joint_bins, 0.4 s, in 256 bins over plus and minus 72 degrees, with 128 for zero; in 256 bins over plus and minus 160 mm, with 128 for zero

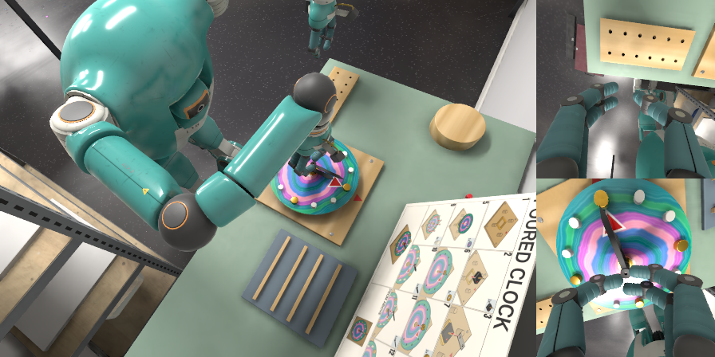R joints 114 44 -66 95 -87 100 7, 501 -37 929, 2 -3 -100, -36 -93 2, 3, tips 0 -12 130, 12 12 131, -12 3 128. L joints 95 89 -43 127 -70 101 -26, 389 265 972, 0 0 -100, -1 -100 0, 20, tips 0 19 145, 12 -18 147, -12 -18 147. Torso joints 386. Base. Camera 625 -363 1594, -27 33 -90, 89 45 -10

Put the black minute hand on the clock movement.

127 128 128 129 127 127 130 0 128 128 128 128 128 128 128 128 128 128 128 128 128 128 128 128 41 128 128 128 128 128 128 128 128 128 128 128 128 128
